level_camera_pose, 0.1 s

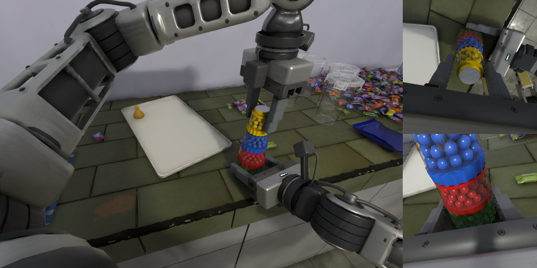R 116 330 310, -41 33 85, 90 0 43, 68. L 118 198 307, 0 100 0, 42 0 -91, 51. Base. Head 34 38. Camera 356, 0 61 79, 100 0 0
R529583328459533585590500543068 L529550327500600500542500409051 B500500500 E500500

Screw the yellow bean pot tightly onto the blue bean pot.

R529583328459532585590500543063 L529550327500600500572500430051 E499500
